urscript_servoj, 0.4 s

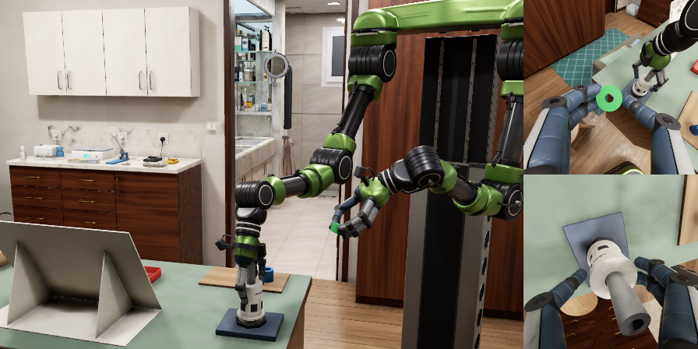R joints 4 31 61 10 -65 158, 671 -250 903, -20 -6 -98, -94 -28 21, 66, tips 0 -42 145, 12 41 146, -12 41 146. L joints -18 7 109 48 -76 67, 594 -50 1082, 70 -35 -62, -45 -89 0, 24, tips 0 20 144, 12 -20 146, -12 -20 146. Torso joints 728. Base. Camera 1543 442 1399, -78 -59 -18, -60 80 1
servoj([0.0611, 0.5392, 1.0566, 0.1786, -1.1400, 2.7513]) # right
rq_move(122) # right
set_thumb([0.000, -0.042, 0.145]) # right
set_index([0.012, 0.041, 0.146]) # right
set_middle([-0.012, 0.041, 0.146]) # right
servoj([-0.3212, 0.1218, 1.9099, 0.8396, -1.3255, 1.1771]) # left
rq_move(207) # left
set_thumb([0.000, 0.020, 0.144]) # left
set_index([0.012, -0.020, 0.146]) # left
set_middle([-0.012, -0.020, 0.146]) # left
set_torso([0.728])
set_base([0.000, 0.000, 0.0000])

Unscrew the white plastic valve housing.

servoj([0.0624, 0.5417, 1.0517, 0.1894, -1.1430, 2.7274]) # right
rq_move(175) # right
set_thumb([0.000, -0.034, 0.145]) # right
set_index([0.012, 0.032, 0.146]) # right
set_middle([-0.012, 0.032, 0.146]) # right
rq_move(237) # left
set_thumb([0.000, -0.004, 0.134]) # left
set_index([0.012, 0.004, 0.135]) # left
set_middle([-0.012, 0.004, 0.136]) # left
set_base([0.000, 0.000, 0.0002])
